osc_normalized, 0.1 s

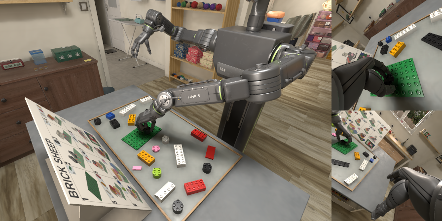R 366 -435 241, 0 0 -100, 100 0 0, 81, tips 13 -10 103, 18 89 104, 3 90 105, -11 90 102, -24 88 86. L 582 -94 41, 0 0 -100, -65 76 0, 25, tips 13 -21 104, 20 -58 105, 5 -57 105, -9 -36 47, -19 -35 43. Base. Camera 864 376 535, -52 -62 -59, -77 63 1

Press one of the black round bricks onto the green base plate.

[0.000, 0.000, 0.000, 0.000, 0.000, 0.000, -1.00, 0.000, 0.000, 0.000, 0.000, 0.000, 0.000, 0.000, 0.000, 0.000, 0.000, 0.000, 0.000, 0.000, 0.000, 0.000, 0.000, 0.000, -0.012, 0.002, 0.002, -0.014, 0.75, 0.000, 0.000, 0.000, 0.000, 0.000, 0.000, 0.000, 0.000, 0.000, 0.000, 0.000, 0.000, 0.000, 0.000, 0.000, 0.000, 0.000, 0.000]
